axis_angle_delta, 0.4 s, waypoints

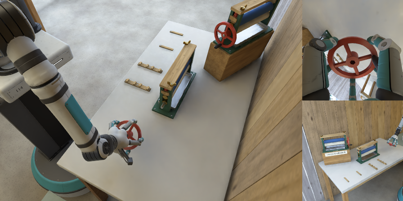R 542 108 104, -11 64 -76, -96 -26 -8, 119, tips 0 -68 147, 65 -21 147, 40 55 147, -39 54 147, -66 -21 147. Base. Camera 872 -173 928, -34 48 -80, 81 58 0

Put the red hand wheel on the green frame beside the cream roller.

position: -0.1 1.3 0.1; rotation: -0.17 0.10 0.98 0.7; gripper: 10.4; thumb: 0.0 3.0 -0.4; index: -4.3 1.9 -0.9; middle: -2.4 -3.9 -0.9; ring: 2.5 -3.8 -0.9; little: 4.5 1.5 -0.8
base: 0.0 -0.4 -0.1
